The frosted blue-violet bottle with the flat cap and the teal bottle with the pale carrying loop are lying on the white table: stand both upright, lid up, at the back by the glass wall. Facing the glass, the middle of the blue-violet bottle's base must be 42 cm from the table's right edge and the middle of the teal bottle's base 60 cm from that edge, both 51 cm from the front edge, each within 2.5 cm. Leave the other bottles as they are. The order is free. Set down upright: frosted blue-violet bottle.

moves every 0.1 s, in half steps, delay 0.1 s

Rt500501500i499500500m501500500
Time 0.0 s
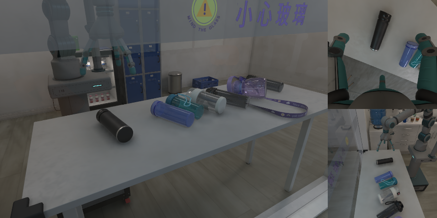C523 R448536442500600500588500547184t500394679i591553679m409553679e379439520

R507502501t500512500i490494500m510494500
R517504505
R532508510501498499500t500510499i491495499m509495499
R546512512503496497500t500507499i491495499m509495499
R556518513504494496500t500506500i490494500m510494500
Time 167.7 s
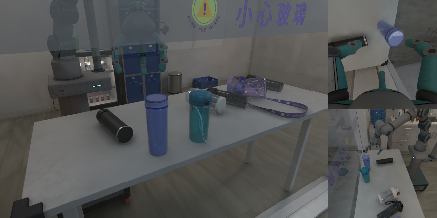C523 R478532420503595468502468405134t500428679i568539679m431540679e397446512

R468496536
R475498528
R481498521
R491500510
hold
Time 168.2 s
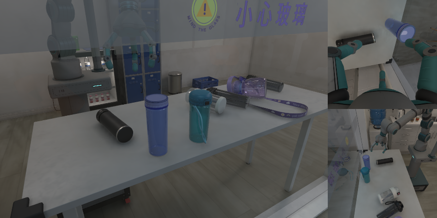C523 R470531429503595468502468405134t500428679i568539679m431540679e388441519

R500500500
hold
hold
hold
hold
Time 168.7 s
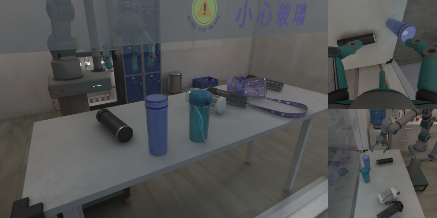C523 R470531429502595468502468405134t500428679i568539679m431540679e388441519

hold
hold
hold
hold
hold
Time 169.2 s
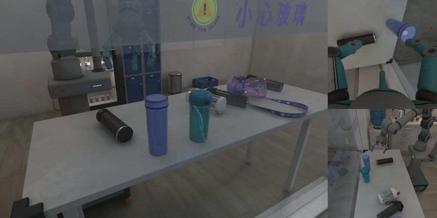C523 R470531429502595468502468405134t500428679i568539679m431540679e388441519

done
